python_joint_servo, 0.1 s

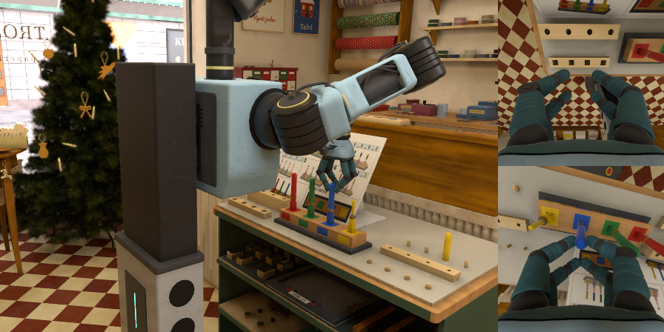R joints 116 19 -117 104 -69 68 153, 417 -31 158, 0 0 -100, -21 98 0, 11, tips 18 -13 131, 19 14 131, -19 6 128, -19 -8 128. L joints 117 77 -111 128 -82 90 -40, 371 282 194, 0 -1 -100, 0 -100 1, 30, tips 18 23 131, 19 -23 131, -19 -23 131, -19 23 131. Torso joints 690. Base. Camera -482 -801 481, 59 77 -23, 79 -61 1
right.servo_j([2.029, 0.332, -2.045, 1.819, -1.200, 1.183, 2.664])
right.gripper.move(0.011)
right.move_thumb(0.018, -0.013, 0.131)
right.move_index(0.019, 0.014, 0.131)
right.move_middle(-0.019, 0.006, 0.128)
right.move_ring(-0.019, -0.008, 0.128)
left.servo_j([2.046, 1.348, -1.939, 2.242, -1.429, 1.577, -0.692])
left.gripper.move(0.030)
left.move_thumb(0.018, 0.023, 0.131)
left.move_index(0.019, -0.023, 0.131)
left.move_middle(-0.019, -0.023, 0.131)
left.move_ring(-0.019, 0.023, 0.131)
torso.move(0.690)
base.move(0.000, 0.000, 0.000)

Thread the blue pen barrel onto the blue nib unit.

right.servo_j([2.041, 0.332, -2.061, 1.822, -1.190, 1.173, 2.803])
right.gripper.move(0.000)
right.move_thumb(0.018, -0.008, 0.129)
right.move_index(0.019, 0.006, 0.128)
right.move_middle(-0.019, 0.007, 0.128)
right.move_ring(-0.019, -0.009, 0.128)
left.move_thumb(0.018, 0.024, 0.131)
left.move_middle(-0.019, -0.022, 0.131)
